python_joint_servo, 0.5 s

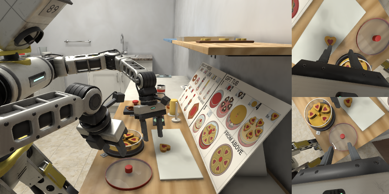R joints 93 74 -91 132 -85 61 -6, 368 -176 120, 23 45 -86, 89 -46 0, 45. L joints 96 17 -102 84 -83 66 2, 494 -8 68, 10 -22 -97, -90 -44 1, 52. Torso joints 338. Base. Camera 424 -673 424, 6 95 -29, 100 -7 0
right.servo_j([1.616, 1.292, -1.585, 2.304, -1.489, 1.060, -0.098])
right.gripper.move(0.045)
left.servo_j([1.675, 0.293, -1.784, 1.466, -1.454, 1.155, 0.037])
left.gripper.move(0.052)
torso.move(0.338)
base.move(0.000, 0.000, 0.000)

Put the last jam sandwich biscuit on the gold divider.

right.servo_j([1.616, 1.293, -1.585, 2.304, -1.488, 1.059, -0.100])
left.servo_j([1.628, 0.100, -1.805, 1.084, -1.405, 1.275, -0.049])
